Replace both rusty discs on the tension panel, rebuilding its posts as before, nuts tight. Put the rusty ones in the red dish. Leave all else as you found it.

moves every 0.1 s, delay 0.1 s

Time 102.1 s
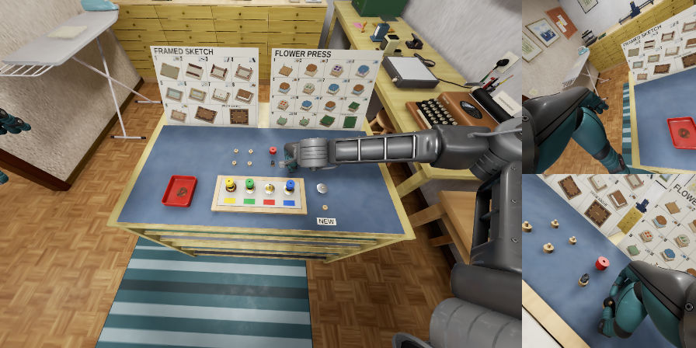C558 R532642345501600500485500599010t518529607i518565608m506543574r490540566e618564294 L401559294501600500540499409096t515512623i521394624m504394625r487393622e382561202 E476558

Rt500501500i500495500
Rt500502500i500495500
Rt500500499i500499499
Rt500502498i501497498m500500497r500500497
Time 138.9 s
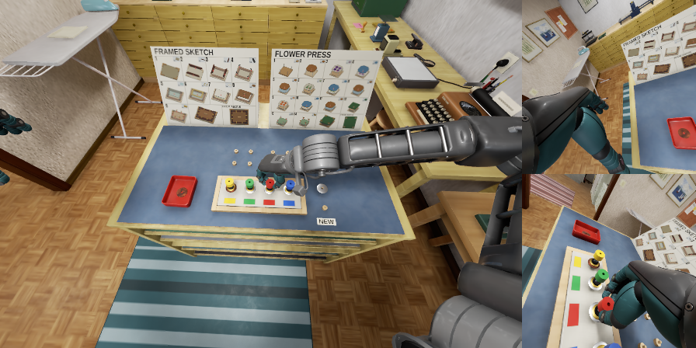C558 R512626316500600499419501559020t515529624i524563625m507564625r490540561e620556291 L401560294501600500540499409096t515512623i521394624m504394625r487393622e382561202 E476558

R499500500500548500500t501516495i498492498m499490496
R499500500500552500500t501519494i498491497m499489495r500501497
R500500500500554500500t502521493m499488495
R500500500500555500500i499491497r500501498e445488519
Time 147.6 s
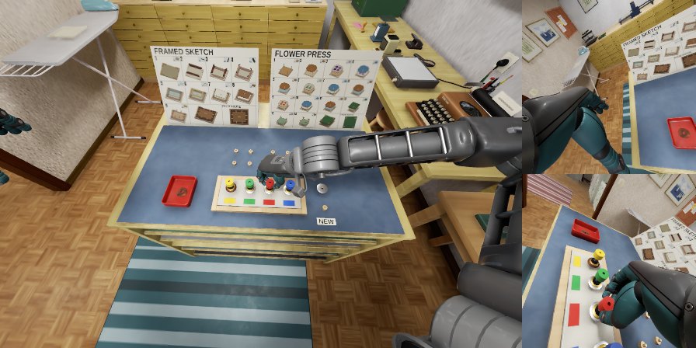C558 R512627316500600500420500560019t514529624i524563625m506563625r490540560e619556291 L401559294501600500540499409096t515512623i521394624m504394625r487393622e382561202 E476558

R499500501500550500500r500501497
R500499501500553500500
R500500501500555500500
R500500501500556499500t503522493r500501499e443488518
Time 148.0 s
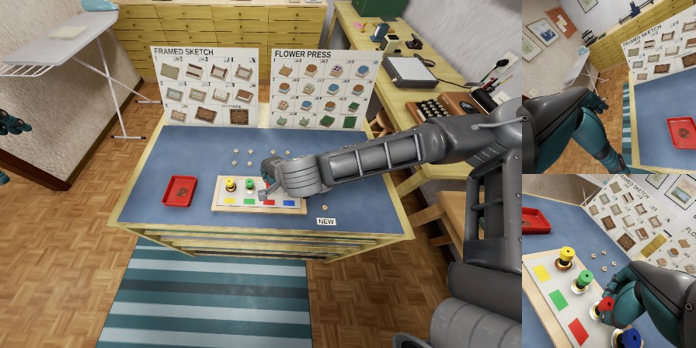C558 R512627316500600499486501599019t514529624i524563625m506563625r490541557e601557302 L401560294500600500540499409096t515512623i521394624m504394625r487393622e382561202 E476558

R500499501500555499500
R500500501500555499500e448488508
R500500500499555499500r500501499e450477501
R500500501500555499500e453473496
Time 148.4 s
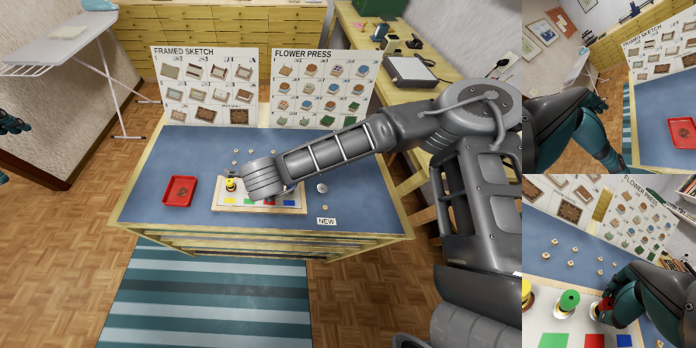C558 R512626316500600500560500580019t514529624i523563625m506563625r490542556e580551305 L401559294500600500540499409096t515512623i521394624m504394625r487393622e382561202 E476558

R500500501500555499500e462481495
R501500501500555500500
R501500501500555500500e484507502
R501500500499555500500
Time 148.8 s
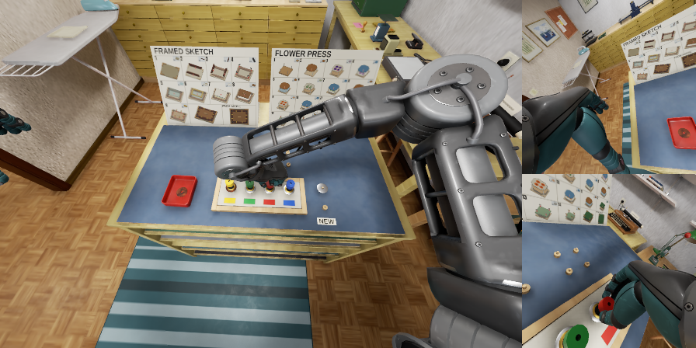C558 R512626316500600500599500515019t514529624i523563625m506563625r490543555e568548305 L401559294500600500540499409096t515512623i521394624m504394625r487393622e382561202 E476558

R501500500499555500500
R501500500500555500500e506510503
R500500500500555500500
R501500500500555500500
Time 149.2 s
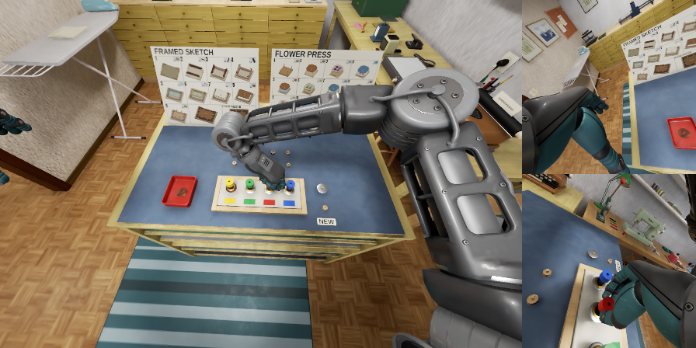C558 R512626316500600500586500449019t514529624i523563625m506563625r490543555e569551306 L401559294500600500540499409096t515512623i521394624m504394625r487393622e382561202 E476558

R501500500500555500500
R500500500500554500500
R501500500500554500500
R501500500500555500500
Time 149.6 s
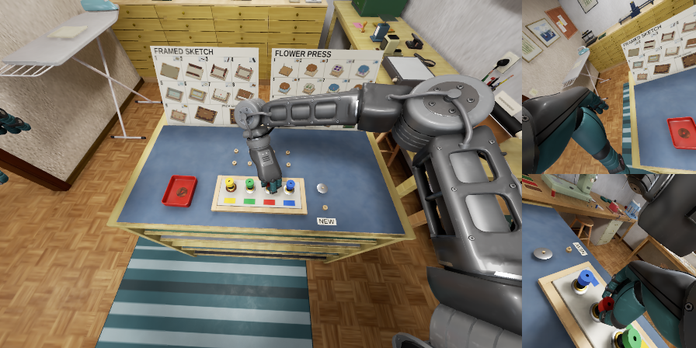C558 R512626316501600500525500403019t514529624i524563625m506563625r490543555e579554306 L401559294501600500540499409096t515512623i521394624m504394625r487393622e382561202 E476558

R501500500500555500500
R501500500500555500500
R500500500500554500500e546494483
R500500500501554500500t504523493m499489496e546495480
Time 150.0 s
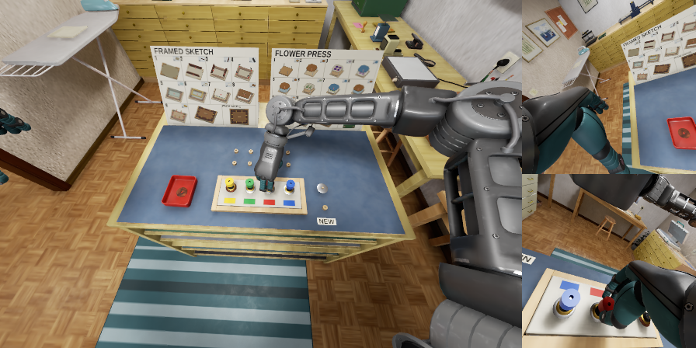C558 R512626316501600499441500419019t514529624i524563625m506563625r490543555e602554301 L401559294501600500540499409096t515512623i521394624m504394625r487393622e382561202 E476558

R500500500501553501500
R501500500501550501500
R500500500500542501500e523492484
R500500500500533500500e517498489
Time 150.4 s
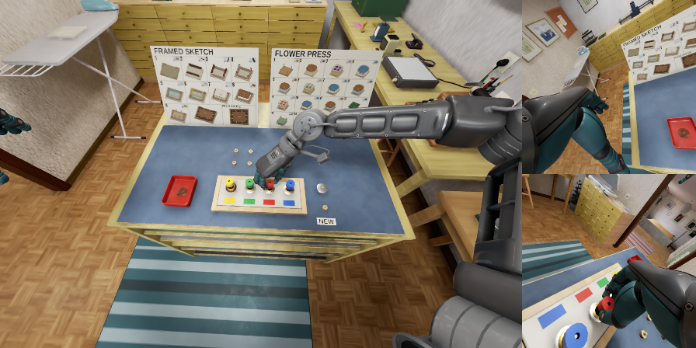C558 R512626316501600500402501479019t515529625i524564625m505563625r490543555e615551293 L401559294501600500540499409096t515512623i521394624m504394625r487393622e382561202 E476558

R500499500500521500500
hold
hold
hold
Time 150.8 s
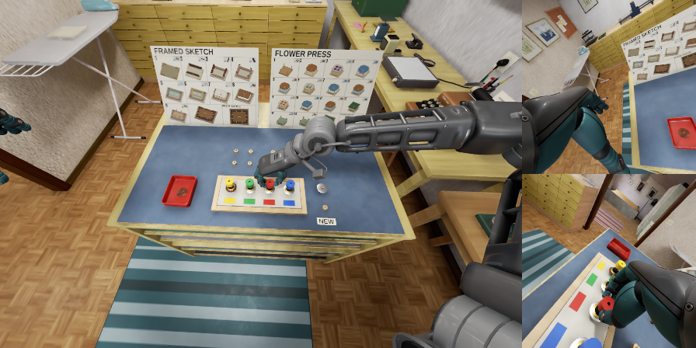C558 R512626316500600500400500503019t516529625i523564625m505563625r490543555e617550291 L401559294501600500540499409096t515512623i521394624m504394625r487393622e382561202 E476558

R500500500t501513496i499493498m500494497
R500500500500498500500t500502500i500499500m500499500
R500500500500493500500t500498500i500502500m500502500
R500500500500487500500t500497500i500504500m500504500
R500500500500474500500t500494500i500507500m500508500r500499502e494521510
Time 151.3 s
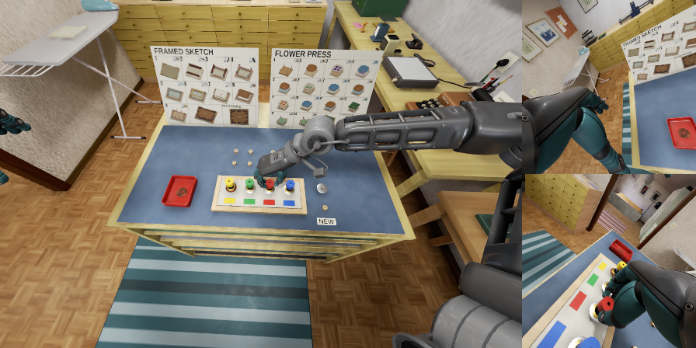C558 R512626316500600500400500494024t516527625i524566625m505565625r490543555e617552292 L401559294501600500540499409096t515512623i521394624m504394625r487393622e382561202 E476558

R500500500500462500500i500506500r500499505
R500500500499454500500t500497500i500503500m501504500r500497506
R500500500500449500500r500498506
R500500500500446500500i500499500r500499505
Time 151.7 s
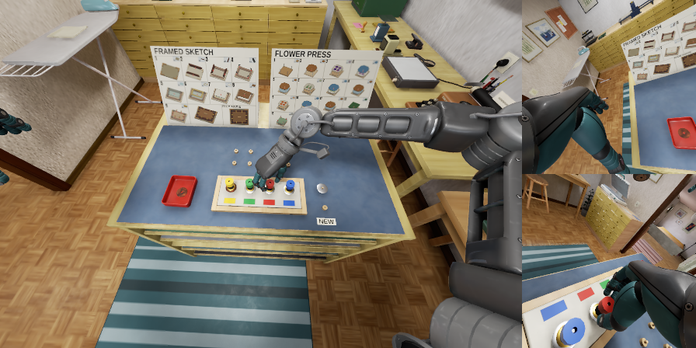C558 R512626316501600499416500445034t516522625i524572625m506571626r490540561e612559297 L401559294500600500540499409096t515512623i521394624m504394625r487393622e382561202 E476558

R500500500500445500500r500500504
R499500500500445500500t499501500
R500500500500445500500e452497512
R500500501500445500500r500500501e453492508
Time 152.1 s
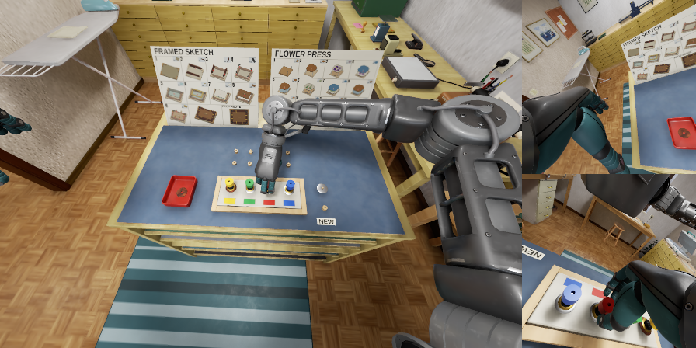C558 R512626316500600499479499402033t515523625i524571625m506571626r490540565e594561305 L401559294500600500540499409096t515512623i521394624m504394625r487393622e382561202 E476558

R500500501501446500500
R500500501501446500500
R500501500501445499500e468492500
R499501500501445499500e471480496
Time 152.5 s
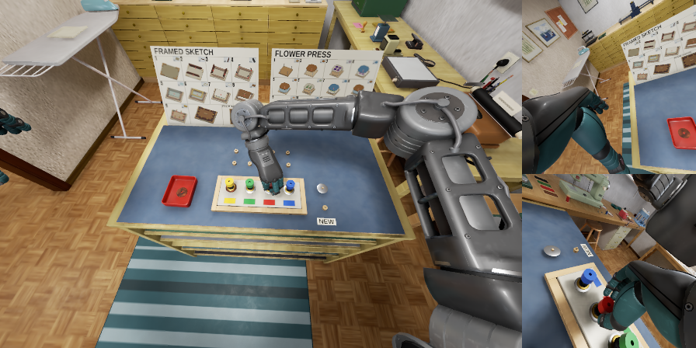C558 R512626316500600499562499421033t515523625i524571625m506571626r490540566e574559307 L401559294500600500540499409096t515512623i521394624m504394625r487393622e382561202 E476558

R500500500501445500500e476474494
R500499501500446500500e485472492
R500500500500446500500e491472491
R500500500500446500500
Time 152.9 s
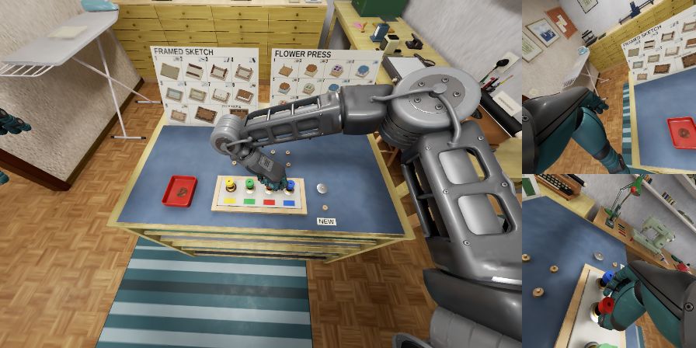C558 R512626316500600499598500478033t515523625i524571625m506571626r490540566e568550305 L401559294501600500540499409096t515512623i521394624m504394625r487393622e382561202 E476558

R500500500500446500500
R500500500500446500500e517487496
R500500499500446500500
R500500499500454500500e527496498
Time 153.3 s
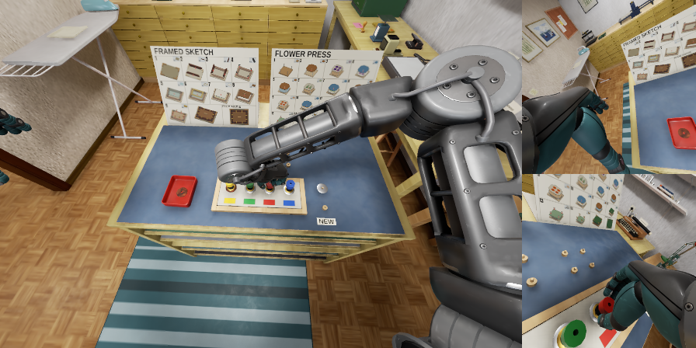C558 R512626316501600500579500561033t515523625i524571625m506571626r490540566e573542302 L401559294501600500540499409096t515512623i521394624m504394625r487393622e382561202 E476558

R500500499500468500500
R500499500500483500500
R500499500500493500500
hold
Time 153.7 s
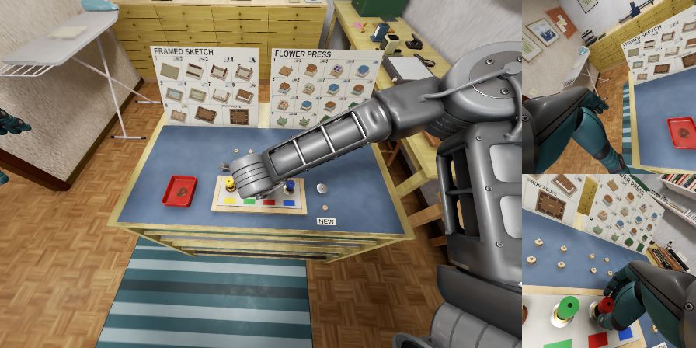C558 R512626316501600500557500582033t515523625i524571625m506571626r490540566e579542302 L401559294501600500540499409096t515512623i521394624m504394625r487393622e382561202 E476558

hold
Rt500506500i500495500m500495500
hold
Rt500506500i500495500m500494500
Rt500506500i500494500m500494500
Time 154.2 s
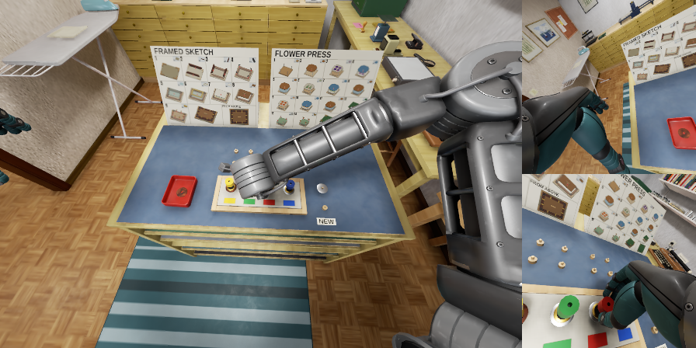C558 R512626316501600500556500583025t515527625i524567626m506568626r490540566e579542302 L401559294501600500540499409096t515512623i521394624m504394625r487393622e382561202 E476558

Rt500501500i500497500m500494500
Rt501507498i500497499m500498499
Rt502515495i499494498m500495497r500500498
Rt502522493i498491497m500492496r500500497
R500500501500503500500t501517495i499493498m500493497r500500497
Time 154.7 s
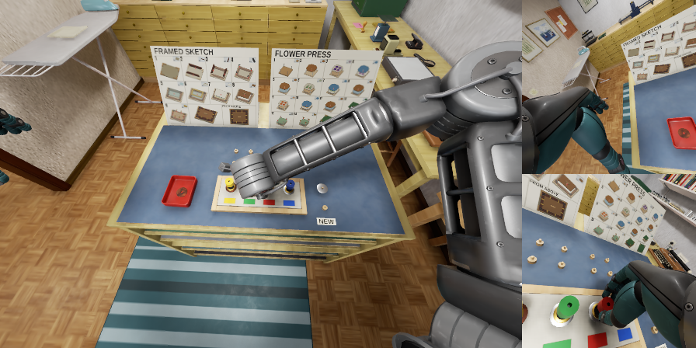C558 R512626316501600500557500582021t515529625i524565626m506565626r490540566e579542302 L401559294501600500540499409096t515512623i521394624m504394625r487393622e382561202 E476558

R500500501500512500500r500500497
R500500501500524500500t502517495i499492498r500500497
R500500501501536500500t503519494i498492497m499492497r500500497
R500500501501544500500t504520493i498491497m499491496r500500497
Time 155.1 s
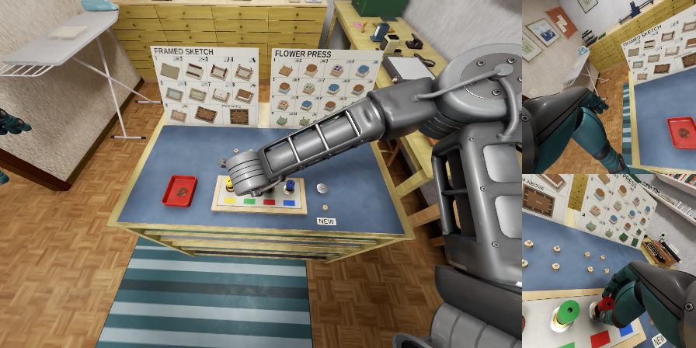C558 R512626316501600499570500572020t514530624i524564625m507564625r490540562e576543303 L401559294501600500540499409096t515512623i521394624m504394625r487393622e382561202 E476558

R501500501500548500500t504522492i498490497r500501497
R501500501500549500500m500491496e485510503
R501500501500549500500r500501498
R501500501500548500500r500501498
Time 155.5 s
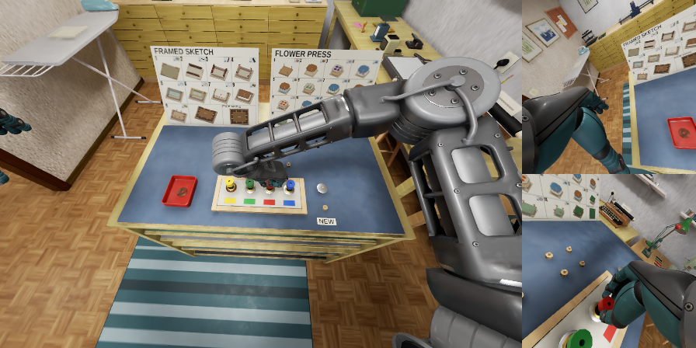C558 R512626316500600500600500506019t514530624i524564625m506564625r490541558e568548305 L401559294500600500540499409096t515512623i521394624m504394625r487393622e382561202 E476558

R501500501500548500500
R501500501500549500500
R501500500500549500500r500502499e511506502
R501500500500549500500
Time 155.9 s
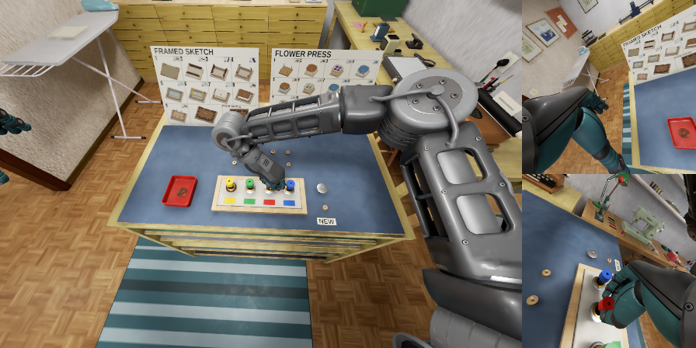C558 R512626316500600500581500441019t514530624i524564625m506564625r490542556e570552306 L401559294500600500540499409096t515512623i521394624m504394625r487393622e382561202 E476558

R501500500500549500500
R501500500500547500500
R501500500500540501500
R501500500500530501500
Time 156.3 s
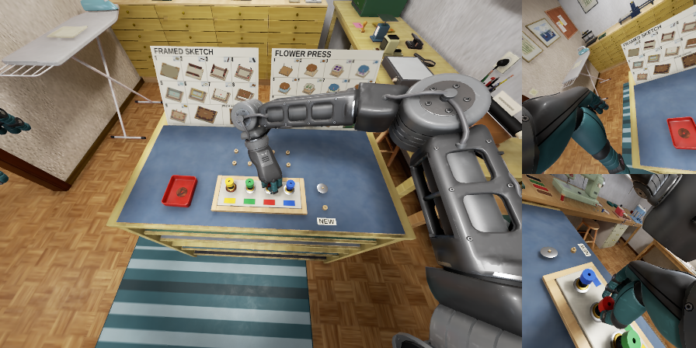C558 R512626316501600500527500404019t513530624i524564625m506564625r490544555e580554306 L401559294501600500540499409096t515512623i521394624m504394625r487393622e382561202 E476558

R500500500500516500500t506521493e512497498
R500500500500506500500
hold
hold
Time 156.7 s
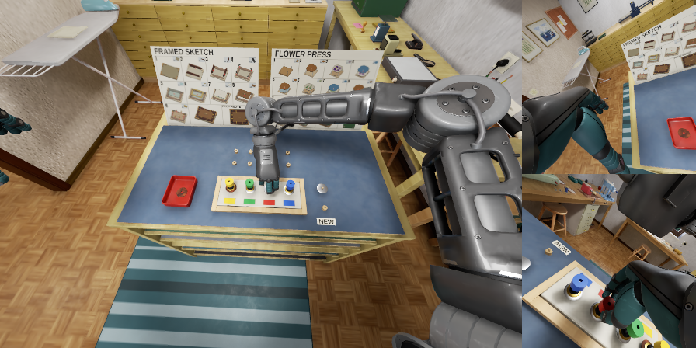C558 R512627316501600500506500400019t513530624i524564625m506564625r490544555e582554306 L401559294501600500540499409096t515512623i521394624m504394625r487393622e382561202 E476558

R500500500500521500500t507521493
R500500499500542500500
R501500499500553500500
R501500499500552501500e545494485
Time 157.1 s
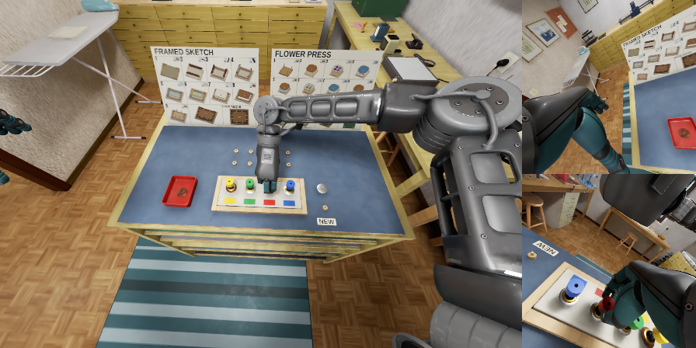C558 R512627316501600500469500405019t513530624i524564625m506564625r490544555e594554303 L401560294501600500540499409096t515512623i521394624m504394625r487393622e382561202 E476558

R500500499500543501500t509522493
R500499499500531501500e529502489
R499499500500517500500
hold
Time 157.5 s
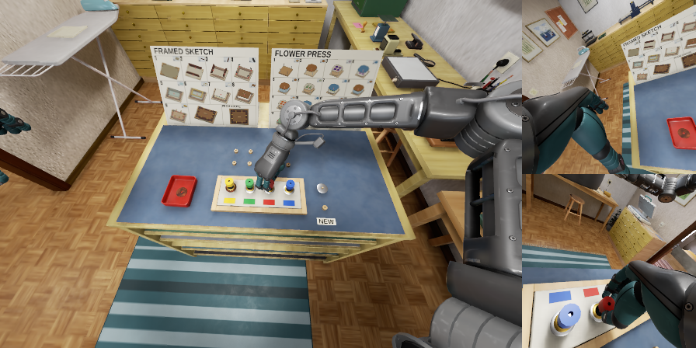C558 R512626316500600500426500432018t511531624i524563625m507564625r490544555e604552299 L401559294501600500540499409096t515512623i521394624m504394625r487393622e382561202 E476558

Rt512522493
hold
Rt510516495i498492497m499492497
Rt503506499i499497499m500497499
R500498500t500499500i500501500m500501500
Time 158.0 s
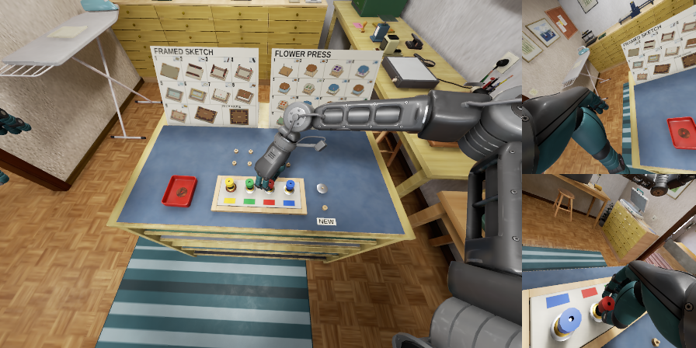C558 R512627316501600499423500436018t511530624i524563625m506564625r490544555e605553299 L401559294501600500540499409096t515512623i521394624m504394625r487393622e382561202 E476558

Rt500497500i500503500m500503500
Rt501496500i500505500m500505500
R500498500t503491500i500510500m500509500r500498504
R500497500t504492500i500507500m500506500r500499505
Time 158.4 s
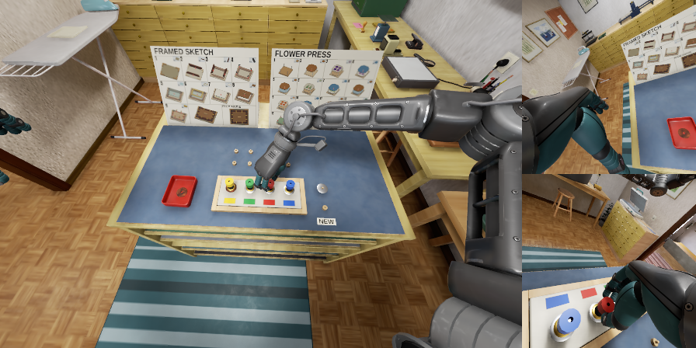C558 R512626316500600500423500436027t511526624i524568625m506568625r490544555e605553299 L401559294501600500540499409096t515512623i521394624m504394625r487393622e382561202 E476558

R500491500t503495500r500499505
R500485500t502499500r500499506
R496484500
R489489500r500499504
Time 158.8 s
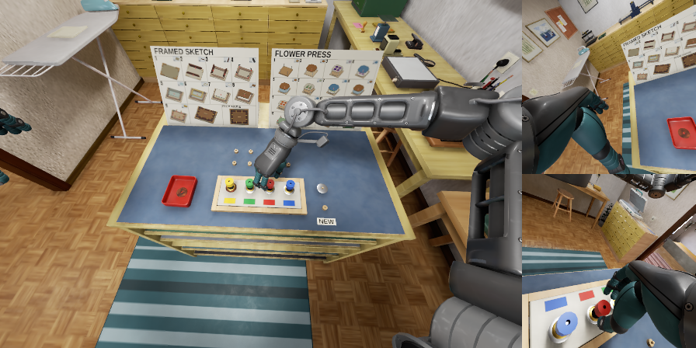C558 R512622316500600500423500436038t514520624i524573625m506573625r490541563e606552298 L401559294501600500540499409096t515512623i521394624m504394625r487393622e382561202 E476558

R477493501
R466495502
R454497502
R447499502
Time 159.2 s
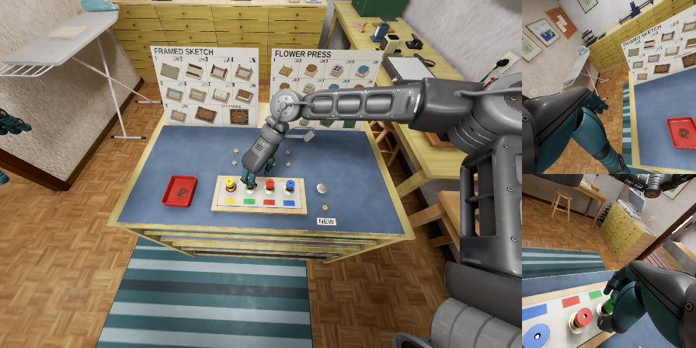C558 R498618317501600499423500436038t514520624i524573625m506573625r490541565e594550302 L401559294500600500540499409096t515512623i521394624m504394625r487393622e382561202 E476558

R449502502
R458504501
R472507501r500499501
R484509500
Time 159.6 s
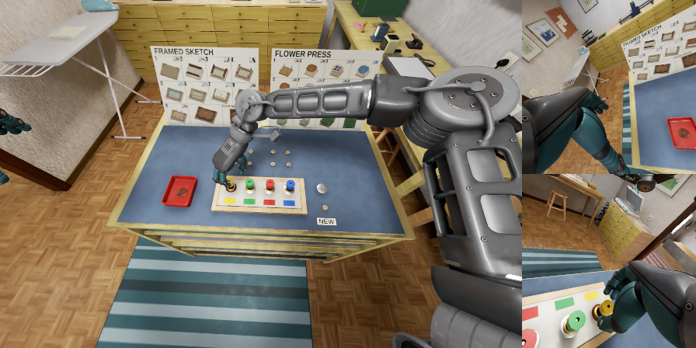C558 R482620317501600499423500436038t514520624i524573625m506573625r490541565e580550305 L401559294500600500540499409096t515512623i521394624m504394625r487393622e382561202 E476558

R493511501
R498513500
R500513500
R501510500
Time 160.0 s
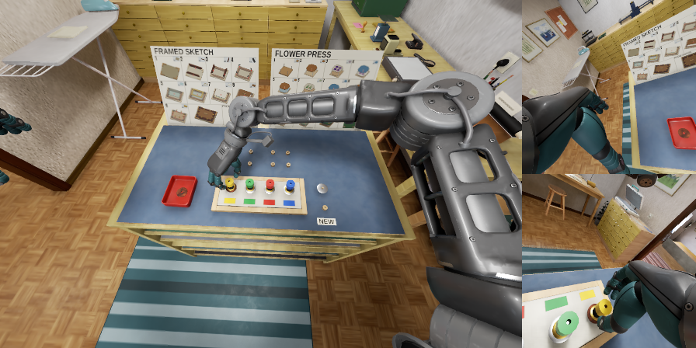C558 R479624318501600500423500436038t514520624i524573625m506573625r490540566e575553306 L401559294500600500540499409096t515512623i521394624m504394625r487393622e382561202 E476558

hold
R500502500
hold
hold
Rt501505500i500496500m500496500
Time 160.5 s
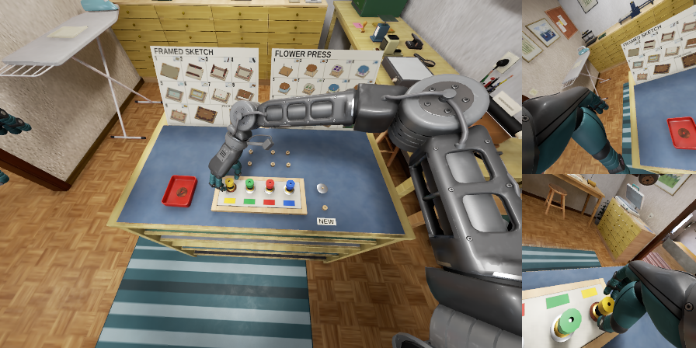C558 R479626318501600500423500436038t514520624i524573625m506573625r490540566e575554306 L401559294501600500540499409096t515512623i521394624m504394625r487393622e382561202 E476558

hold
Ri500496500m500496500
Rt500504500i500496500m500496500
Ri500496500m500496500
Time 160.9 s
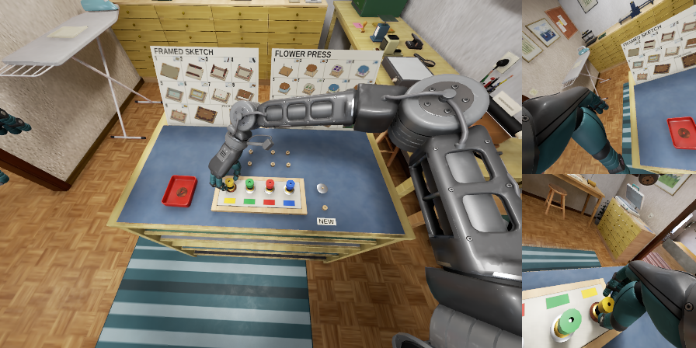C558 R479626318501600500423500436029t515525624i524569625m506569625r490540566e575554306 L401559294501600500540499409096t515512623i521394624m504394625r487393622e382561202 E476558

Rt500504500i500496500m500496500
Rt500504500i500496500m500496500
Rt500499500i500496500m500496500
Ri500495500m500501500
Rt500506499i499499500m500498499
Rt501515496i499496498m500495497r500500498
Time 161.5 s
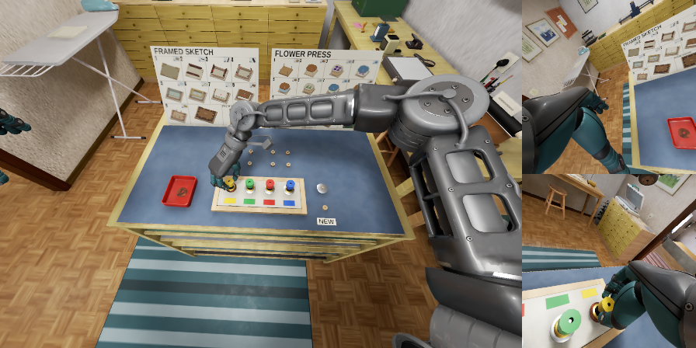C558 R479626318501600500423500436023t515526624i524563626m506565625r490540566e575554306 L401559294501600500540499409096t515512623i521394624m504394625r487393622e382561202 E476558

Rt501517495i498494497m499492497r500500497
R500500500500499500500t501515496i499493498r500500497
R500499500500489501500i499492498r500500497
R499499500500477501500r500500497
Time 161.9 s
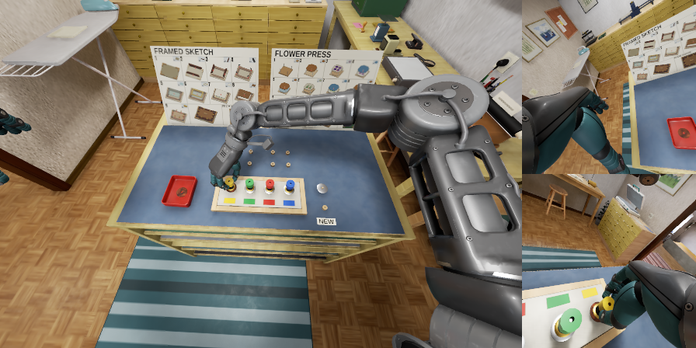C558 R479626318501600500424500435020t516529624i524563625m506564625r490540563e575554306 L401559294501600500540499409096t515512623i521394624m504394625r487393622e382561202 E476558

R499500500500462500500r500500497
R499500500500450499500
R499500500500443500500t500516495m500492497r500501497
R500500500500442500500t500518494i498491497
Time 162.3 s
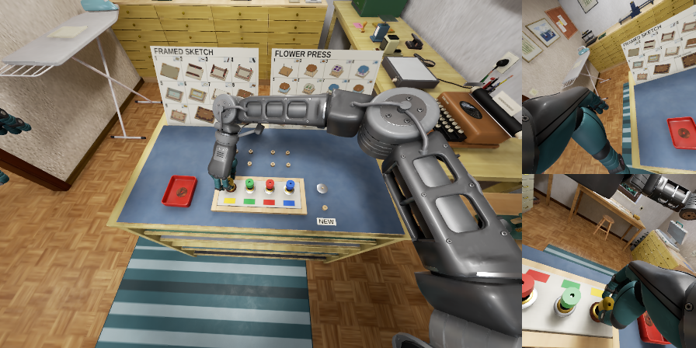C558 R479626318500600500482500402019t516529624i524563625m506564625r490540560e558561307 L401559294500600500540499409096t515512623i521394624m504394625r487393622e382561202 E476558

R500500500500442500500t500521493i498490496m500491496r500501497
R499500500501442500500i498490497r500501498e453500485
R499500500501442500500
R499499500501441499500r500501499
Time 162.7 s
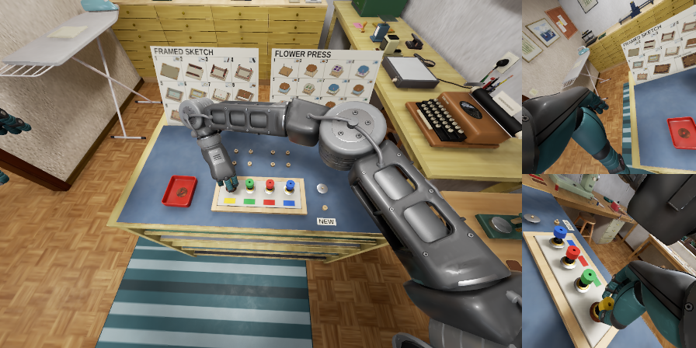C558 R479626318499600500560500420019t516529624i523563625m506564625r490542557e540562301 L401559294500600500540499409096t515512623i521394624m504394625r487393622e382561202 E476558

R499499499501441499500
R499499499501442500500
R500500499500442500500e500479496
R500499500501442500500t499520494r500501500
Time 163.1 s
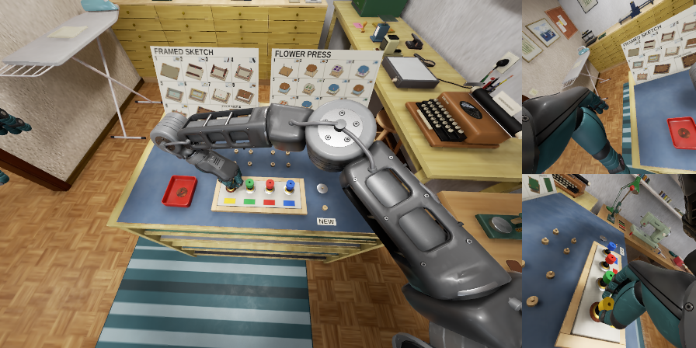C558 R479626318500600499598500479019t516529624i523563625m506564625r490542556e536559299 L401559294501600500540499409096t515512623i521394624m504394625r487393622e382561202 E476558

R500499500501442500500
R500499500501442500500
R500499500500441500500
R501500500500441500500
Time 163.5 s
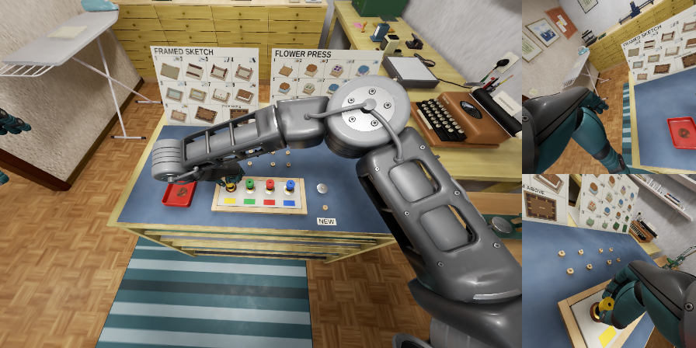C558 R479626318500600500575500566019t515529624i523562625m506564625r490543556e544548299 L401559294501600500540499409096t515512623i521394624m504394625r487393622e382561202 E476558

R501500500500442500500e539480505
R501499500500442501500
R502499500500442501500
R502500500500442501500
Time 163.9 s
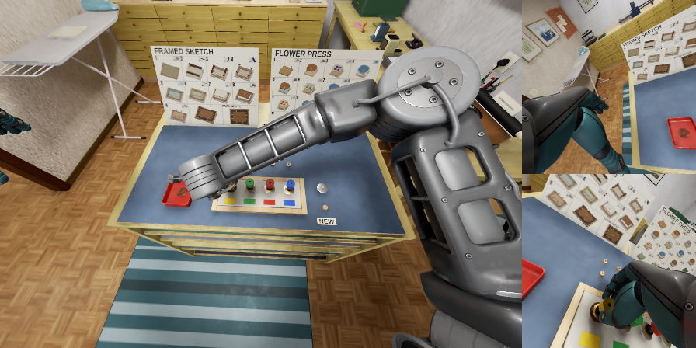C558 R479626318501600499513501599019t514529624i523562625m506564625r490543556e556542301 L401559294501600500540499409096t515512623i521394624m504394625r487393622e382561202 E476558

R502500500500442501500
R502499500500443501500e550504502
R502499500500450501500
R502500501500457501500e526499497
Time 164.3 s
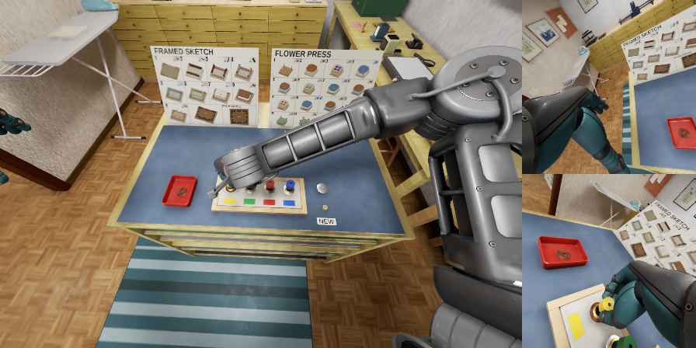C558 R479626318501600499432501573019t514529624i523562625m506564625r490543556e580544303 L401559294501600500540499409096t515512623i521394624m504394625r487393622e382561202 E476558

R501500501500462501500
R501500501500466501500
R501499501500471501500
R501499502500481501500
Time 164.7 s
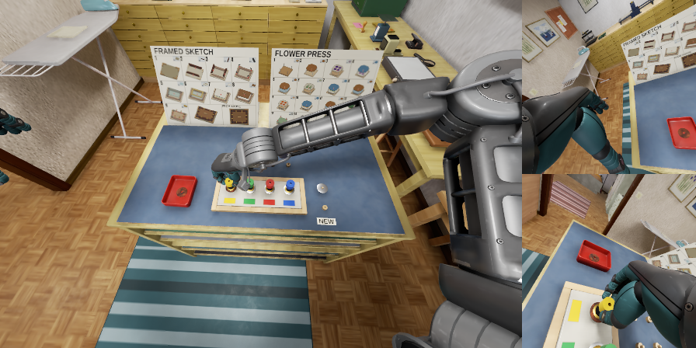C558 R479626317501600500405501532019t514529624i523562625m506564625r490543556e586545303 L401559294501600500540499409096t515512623i521394624m504394625r487393622e382561202 E476558

hold
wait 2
Rt500512497i500495499m500495499
R500499501500503500500t500501500i500499500m500499500
R500499501500507500500t500498500i500502500m500502500
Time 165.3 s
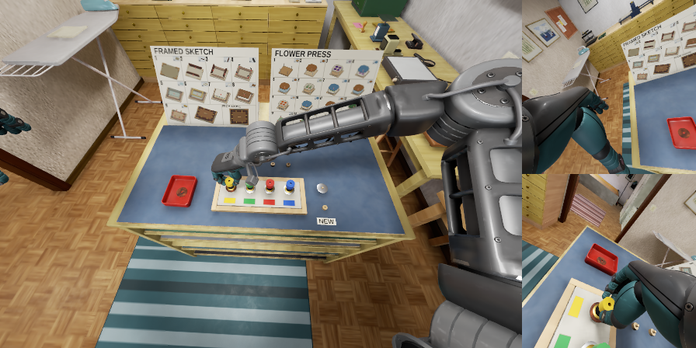C558 R479626318501600500403501525019t514529624i524562625m506564625r490543556e587547303 L401559294501600500540499409096t515512623i521394624m504394625r487393622e382561202 E476558

R500500501500513501500t500496500i499504500m500504500
R500500500500522500500t500495500i499507500m500506500r500499502e497499500
R500500500500530500500t500495500i500507500r500499505e497512505
R499500500500535500500t500498500i500504500r500499505e495521508
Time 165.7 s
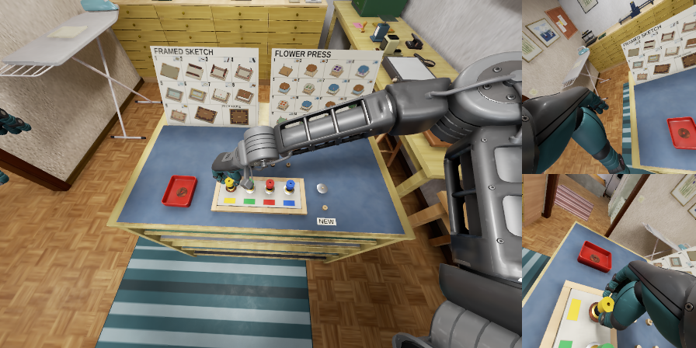C558 R479626318501600500410500543028t514525625i523567626m506568625r490543556e585545303 L401559294501600500540499409096t515512623i521394624m504394625r487393622e382561202 E476558

R499500500500542501500r500499506
R499500500500549500500r500499505
R499499500500553500500r500499504
R500500500500554500500r500499502
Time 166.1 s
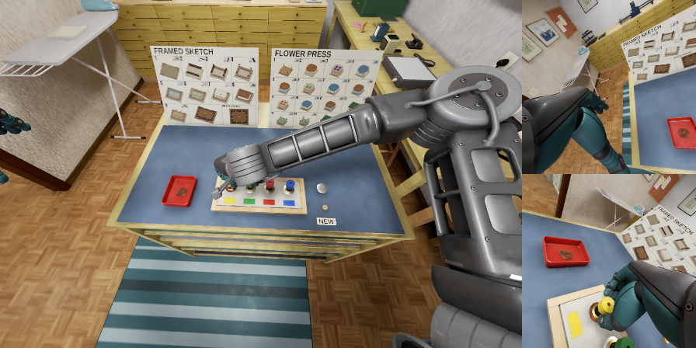C558 R479626318500600500448500586033t514523625i523571626m506571625r490541564e579550305 L401559294501600500540499409096t515512623i521394624m504394625r487393622e382561202 E476558

R500500500500554500500
R500500500500554499500e449497493
R500501499499555499500
R500500500500555499500
